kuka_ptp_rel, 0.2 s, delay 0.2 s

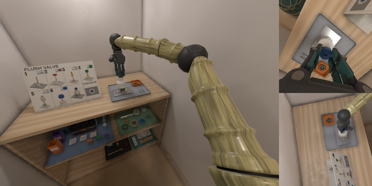R joints 117 9 76 63 117 94 -75, 857 89 174, 0 0 -100, 80 60 0, 31. Torso joints 402. Base. Camera 139 -8 450, 84 -7 -54, -8 -100 0

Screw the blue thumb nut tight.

PTP_REL {A1 1.48, A2 -0.34, A3 -2.73, A4 0.35, A5 2.20, A6 -1.59, A7 22.32}
GRIP(22.9)
